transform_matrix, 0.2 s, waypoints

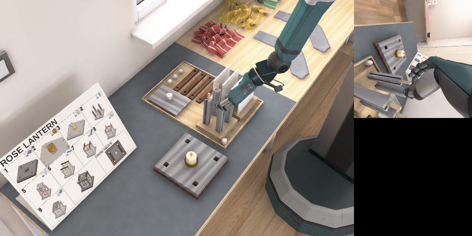R 544 -305 196, 11 -62 -77, 99 17 0, 32, tips 15 23 124, 23 70 125, 7 71 125. Base. Camera 1267 254 1197, -42 -47 -77, -74 67 -1
matrix: -0.128 0.986 0.107 0.544 0.763 0.167 -0.625 -0.305 -0.634 0.002 -0.773 0.196; gripper: 0.032; thumb: 0.015 0.023 0.124; index: 0.023 0.070 0.125; middle: 0.007 0.071 0.125
base: 0.000 0.000 0.000

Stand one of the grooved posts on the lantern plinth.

matrix: -0.128 0.986 0.107 0.544 0.763 0.167 -0.625 -0.306 -0.634 0.001 -0.774 0.171; index: 0.024 0.070 0.125; middle: 0.006 0.071 0.126
